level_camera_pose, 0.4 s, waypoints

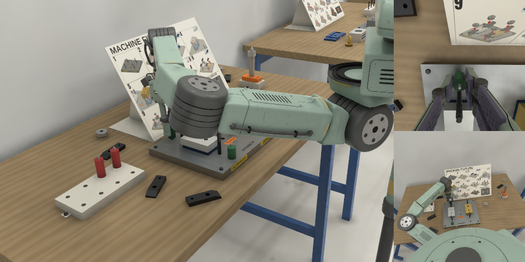R -103 522 1055, 0 100 0, 60 0 80, 21. Base. Camera 581, -3 45 89, 100 6 0
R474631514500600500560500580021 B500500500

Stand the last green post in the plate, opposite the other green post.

R474632514500600500560500580016
